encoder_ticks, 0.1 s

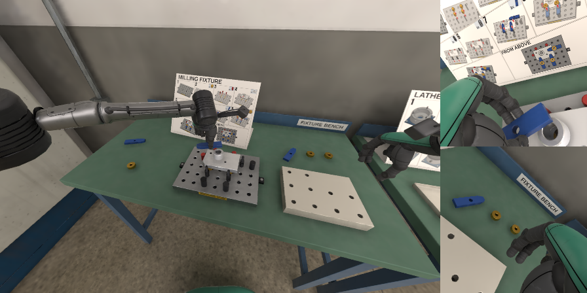R joints 81 113 -71 131 78 -59 36, 380 -421 175, 0 0 -100, 98 -18 0, 48, tips 15 15 124, 24 78 126, 6 78 125, -10 40 66, -21 39 60. L joints 101 26 -99 96 57 -76 83, 557 22 119, 0 1 -100, -99 -10 0, 20, tips 15 -30 124, 23 -65 125, 6 -65 125, -10 -42 56, -22 -42 51. Torso joints 270. Base. Head -2 35. Camera 131 -2 473, 75 -2 -66, -3 -100 0
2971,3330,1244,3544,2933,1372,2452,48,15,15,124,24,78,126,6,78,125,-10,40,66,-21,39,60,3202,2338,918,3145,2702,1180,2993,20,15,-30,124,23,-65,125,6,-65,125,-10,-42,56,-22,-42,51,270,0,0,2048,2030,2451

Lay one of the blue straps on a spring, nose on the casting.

2972,3331,1244,3545,2934,1372,2451,48,15,15,124,24,79,125,6,78,125,-10,40,66,-21,39,60,3207,2280,937,3128,2723,1204,2941,5,18,-55,115,22,-52,121,6,-51,120,-11,-42,56,-22,-42,51,270,0,0,2048,2030,2451
